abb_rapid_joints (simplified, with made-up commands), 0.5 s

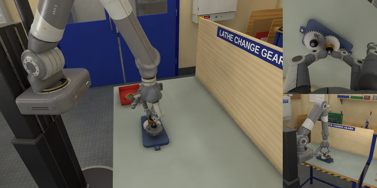R joints 12 30 21 130 -34 28 -105, 458 49 81, 0 -1 -100, -63 77 0, 10, tips 0 -19 158, 30 117 164, 0 14 160, -30 117 163. Torso joints 859. Base. Camera 544 -642 619, -15 85 -51, 99 12 -9
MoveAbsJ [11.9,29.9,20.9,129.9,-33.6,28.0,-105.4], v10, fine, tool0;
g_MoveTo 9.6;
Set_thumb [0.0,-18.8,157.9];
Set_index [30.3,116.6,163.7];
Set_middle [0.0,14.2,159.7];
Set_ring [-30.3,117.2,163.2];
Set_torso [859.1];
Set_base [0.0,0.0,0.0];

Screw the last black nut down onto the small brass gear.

MoveAbsJ [-1.0,28.7,6.5,129.4,-14.7,25.8,-55.2], v150, fine, tool0;
g_MoveTo 0.0;
Set_thumb [0.0,-13.8,155.9];
Set_index [30.3,101.6,173.6];
Set_middle [0.0,6.8,156.7];
Set_ring [-30.3,102.0,173.1];
